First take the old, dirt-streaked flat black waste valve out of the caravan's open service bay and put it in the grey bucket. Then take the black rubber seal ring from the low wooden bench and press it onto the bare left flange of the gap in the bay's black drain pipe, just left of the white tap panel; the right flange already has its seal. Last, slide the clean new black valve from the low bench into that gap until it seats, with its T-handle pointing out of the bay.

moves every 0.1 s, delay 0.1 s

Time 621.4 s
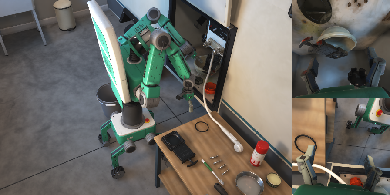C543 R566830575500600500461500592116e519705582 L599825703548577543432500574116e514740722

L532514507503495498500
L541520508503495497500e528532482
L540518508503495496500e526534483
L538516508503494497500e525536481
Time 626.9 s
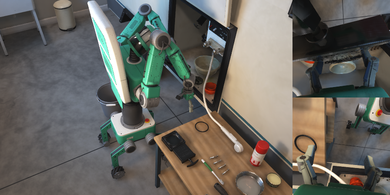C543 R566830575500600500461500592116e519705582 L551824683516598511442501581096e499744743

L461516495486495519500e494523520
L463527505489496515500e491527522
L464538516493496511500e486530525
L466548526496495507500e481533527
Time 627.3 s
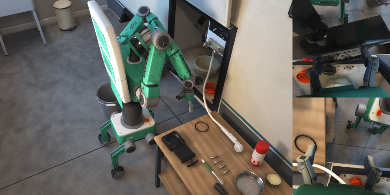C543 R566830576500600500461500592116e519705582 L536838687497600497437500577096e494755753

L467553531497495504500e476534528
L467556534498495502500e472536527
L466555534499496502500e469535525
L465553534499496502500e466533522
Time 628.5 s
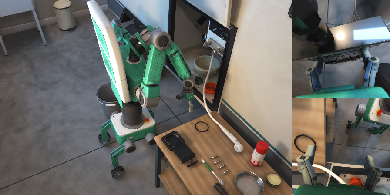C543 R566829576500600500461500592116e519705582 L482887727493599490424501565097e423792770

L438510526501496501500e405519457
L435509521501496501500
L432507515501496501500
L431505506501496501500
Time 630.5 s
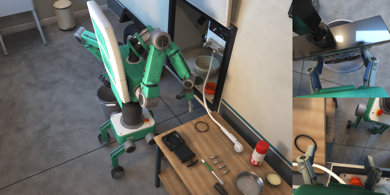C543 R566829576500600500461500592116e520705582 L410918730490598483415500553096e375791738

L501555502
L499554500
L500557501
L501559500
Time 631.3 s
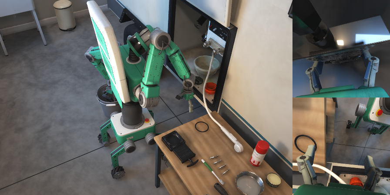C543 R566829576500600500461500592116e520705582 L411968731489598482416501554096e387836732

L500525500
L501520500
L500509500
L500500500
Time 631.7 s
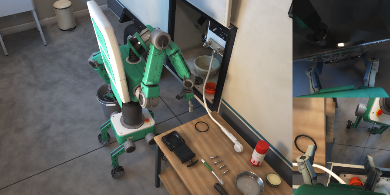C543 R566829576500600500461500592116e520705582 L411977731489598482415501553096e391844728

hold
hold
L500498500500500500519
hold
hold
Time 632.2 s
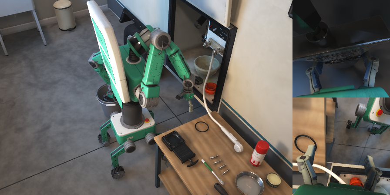C543 R566829576500600500461500592116e520705582 L411977731489598482416500554096e391844728

L500498500
hold
hold
hold
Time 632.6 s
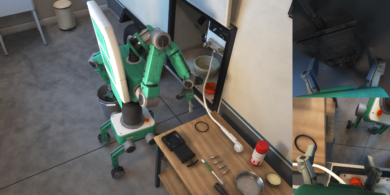C543 R566829576500600500461500592116e520705582 L411977731489598482416500554116e391844728

hold
L500475501
L501452501
L501439501e481447525
L501439500
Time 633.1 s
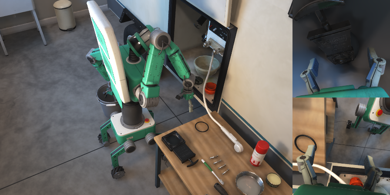C543 R566829576500600500461500592116e520705582 L411962731489598483416500554116e385830735

L500437500500499500500
L500437500
L501441498
L502445497e495453507
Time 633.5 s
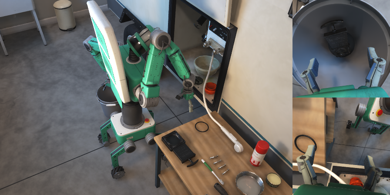C543 R566830576500600500461500592116e520705582 L411936732489598483415499553116e385805746

L501446497499500500500e479458486
L499441499e475454479
L499437500e480449477
L500434500e482446474
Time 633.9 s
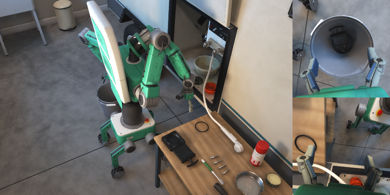C543 R566829576500600500462500592116e520705582 L411913732489598482415500553116e376786739

L500441500
L500464499
hold
hold
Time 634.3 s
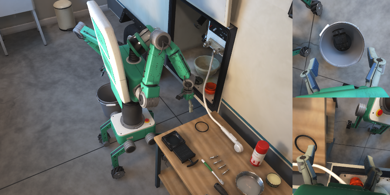C543 R566830575500600500462500592116e520705582 L412897731489598483415500553116e372773732

hold
hold
L503499500500501499500
L510500500499503497500
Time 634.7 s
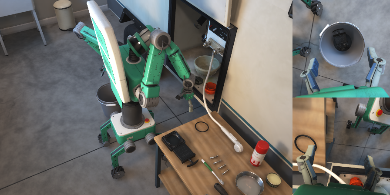C543 R566829576500600500461500592116e520705582 L412898732489598482416500554116e373773732

L520501499498504494500
L530502499498506491500
L539503499498508488500
L549502498497511486500e509517516
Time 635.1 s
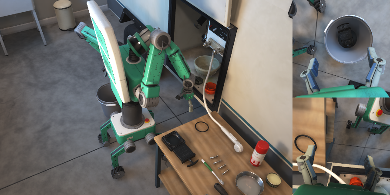C543 R566829576500600500461500592116e520705582 L423899732499598480421512560116e375777737

L557500496496513483500
L566497495497514480500
L573493494497516478500
L580487492498518476500
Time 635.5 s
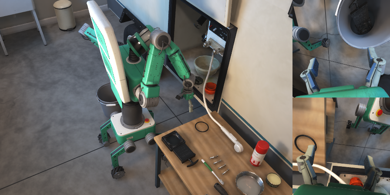C543 R566829576500600500461500592116e520705582 L450899730520594473441534574116e382785746

L585481490499518474500e530519527
L588474487500519471500e534519527
L590467484501520470500e540517528
L591459481502520469500
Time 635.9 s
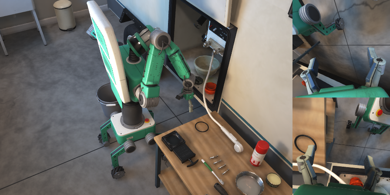C543 R566829576500600500461500592116e519705582 L486889725546581463481549585116e397792758

L590451478504520468500
L587444475505519467500
L583438471507518467500
L577433469509517467500e560491520
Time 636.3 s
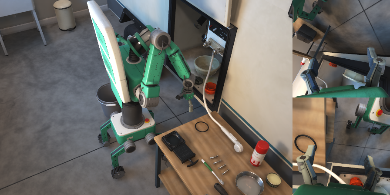C543 R566829576500600500461500592116e519705582 L522868716566558452526541587116e419794769

L571429465510516467500e563484516
L565427463512514468500e564476510
L558427460513512469500e562473505
L551427459515511469500
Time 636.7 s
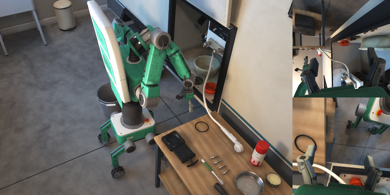C543 R566830576500600500461500592116e519705582 L550839702576535445557508582116e445784773

L543428457515509470500e556464493
L537431457516507472500e553459487
L530437457518505474500e548457482
L525442458519504475500e543455478
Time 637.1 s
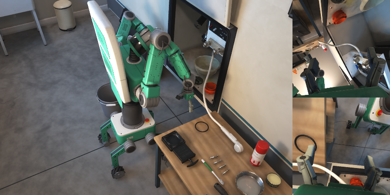C543 R566830576500600500461500592116e519705583 L566811684579518442560465572116e468766768

L520447460519502477500e538454473
L516452462520500478500e533454469
L512458463521499479500e528456466
L509464466521498481500e523458464
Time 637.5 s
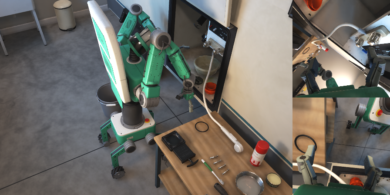C543 R566830576500600500461500592116e519705583 L574792669583509444545429555116e482746756

L507469469520498483500e519460462
L505473472520497484500e515463462
L504477475519496485500e512467463
L502481478518496486500e508471464
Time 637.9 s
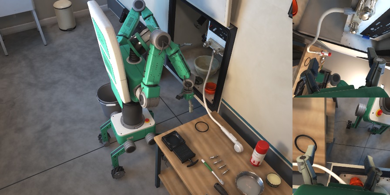C543 R566830576500600500461500592116e519705583 L576781657586505450524409533116e488730740

L500484481517496488500e506474466
L500486484515496490500e504478469
L500488487514496491500e503482472
L499492489512496492500e502486476
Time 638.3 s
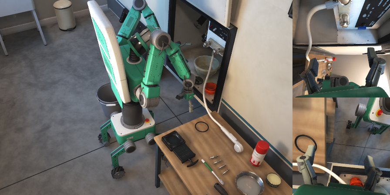C543 R566830575500600500461500592116e519705583 L577775650590502456506401509116e489721727

L499493492509497494500e501490481
L499494494507498495500e501493486
L499495496505498497500e501495491
Le502498495
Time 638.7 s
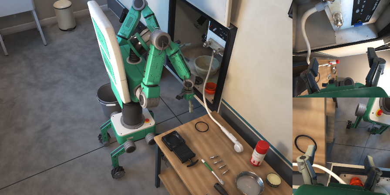C543 R566830575500600500461500592116e519705583 L577774648591500459500400500116e489717720

hold
hold
R506498494500511500489e507501496 L499499500500500499460
R513497489500521500478e513501493 L499499499500500499460
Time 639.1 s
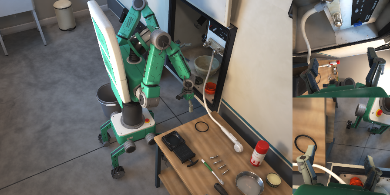C543 R567829575500600500466500594116e520705582 L577774648591500459500400500116e490717720

R517496486500526500500e514503498 L500499499500500500460
R517496486500527500467e513505504 L499498499500500500460
R517496486500527499500e513504502 L499498500500500500460
R517497486500526499470e514504501 L499499500500500500460
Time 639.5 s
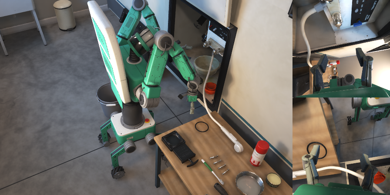C543 R574828569500600500504500600083e525706581 L577774648591500459500400500076e490717720

R517497486500526500500e514506505 L499499500500500500460
R516498486499526500490 L499499500500500500460
R516498486499526500500
R516498486500526500493e516507505
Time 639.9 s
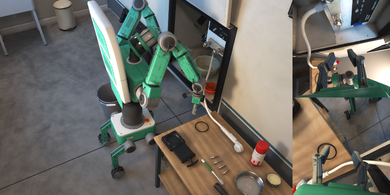C543 R582828563500600500545500589057e531709584 L577774648591500459500400500030e489717720

R517498486500526499500e517507503
R517499486500526499493
R516500487500527500500e518510505
R517500487500527500493e518508498
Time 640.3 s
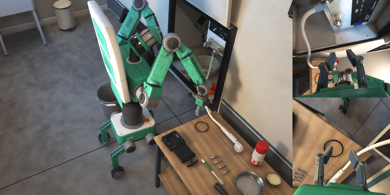C543 R589828558500600500572500569047e538712585 L577774648591500459500400500030e490717720

R516501486499526500500e517508498
R516501486499526499494e518510502
R516501487500526499500e518513506
R517501486500526500493
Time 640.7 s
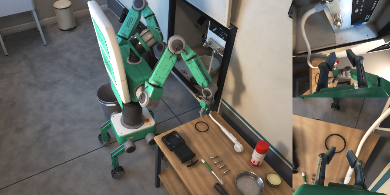C543 R596829552500600500593500537034e545716585 L577774648591500459500400500030e490717720

R516501486500526500500e519513502
R515500487500524499500e516507494
R509500492500516499500e510503492
R503499497e504501496
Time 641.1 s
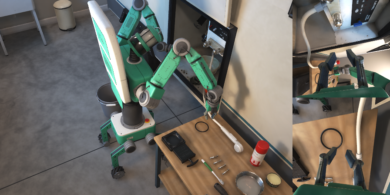C543 R602830547500600500600500505027e551719584 L577774647591500459500400500030e490717720

hold
hold
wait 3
R498497500
hold
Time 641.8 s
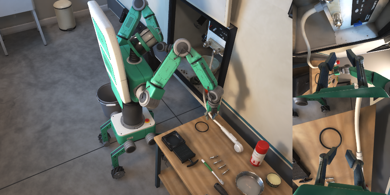C543 R602830547500600500600500505027e550719583 L577774647591500459500400500030e490717720

hold
hold
R499516501
R499534500
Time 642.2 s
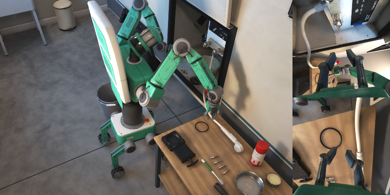C543 R602830547501600500600499505027e552719583 L577774647591500459500400500030e490717720

R499542499
R499538500
R498528500
R499519500
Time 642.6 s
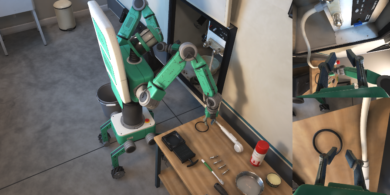C543 R602847547500600500600500505027e562725578 L577774647591500459500400500030e489717720

R499508500
hold
R499502501500500500490
R499501501500500500490
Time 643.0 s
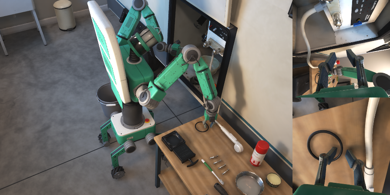C543 R602850547500600500600500505027e564726577 L577774647591500459500400500030e490717720

R499501501500500500490
R501501501500500500478
R500501500
hold
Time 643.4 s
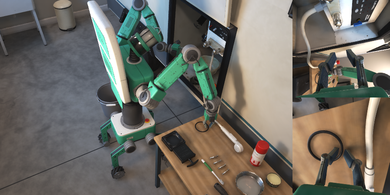C543 R602850547500600500600500505017e564726577 L577774648591500459500400500030e490717720

hold
hold
hold
hold
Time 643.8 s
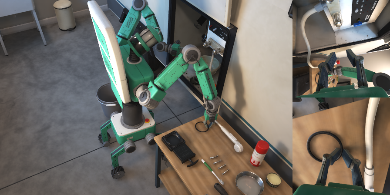C543 R602850547500600500600500505007e564726577 L577774648591500459500400500030e490717720

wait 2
R499479501
R499458504502500499500
R499448515508502498500
R498454528515504497500e470475493
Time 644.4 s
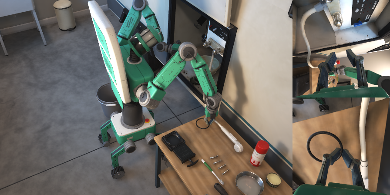C543 R602837549502600505600498504007e555719578 L577774647591500459500400500030e490717720

R499461540521506496500e472475482
R499464548525507494500
R499465552528508494500
R499465552529508494500
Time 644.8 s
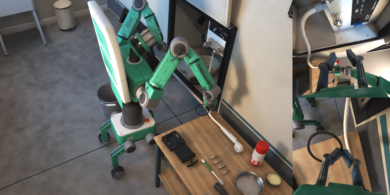C543 R602822568511593536599491492007e543709568 L577774647591500459500400500030e489717720

R499465552528508494500
R498464552528507493500e486489457
R498464552528507493500e491493457
R499464552529508493500e498498457
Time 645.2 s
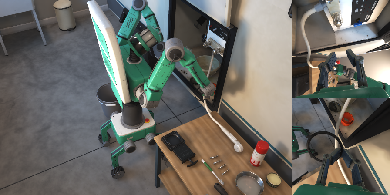C543 R602809589524571566597488478007e536703551 L577774647591500459500400500030e490717720

R499465552529508493500e505503464
R499466552528507493500e511506479
R499467553527507494500e515507498
R500469555527508494500e519507516
